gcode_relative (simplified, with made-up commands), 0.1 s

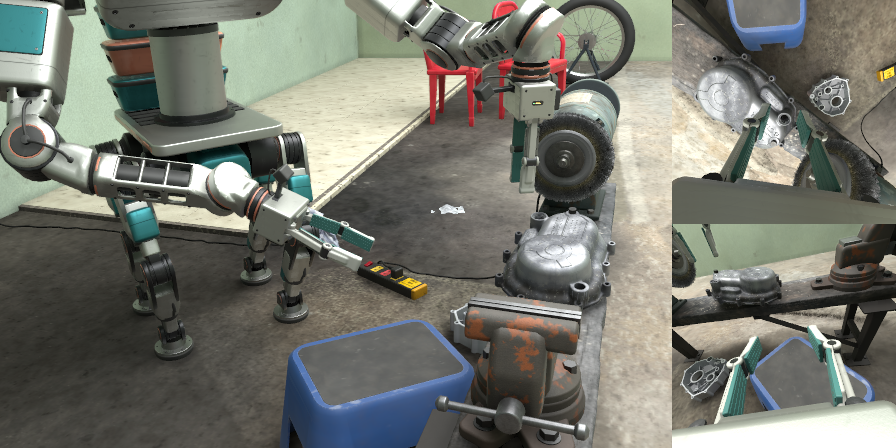R 688 79 425, 65 65 -39, 71 -70 2, 73. L 755 388 515, -5 1 -100, -91 42 4, 44. Camera 1630 -423 909, -83 41 -37, 46 89 -6

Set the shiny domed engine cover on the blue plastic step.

T2 G91 G1 X6.9 Y8.8 Z0.3 A0.5 B0.8 C-3.9 S43.6
